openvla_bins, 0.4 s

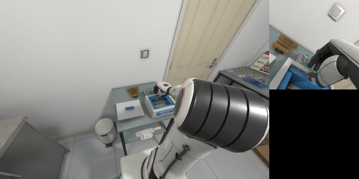R 203 40 827, -9 50 86, -22 -85 47, 14, tips 21 49 177, 34 84 178, 9 84 178, -14 57 94, -30 55 84. Base. Camera 710, 0 -76 -65

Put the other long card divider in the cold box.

73 94 169 109 131 123 26 128 128 128 128 128 128 128 128 128 128 128 128 128 128 128 128 128 128
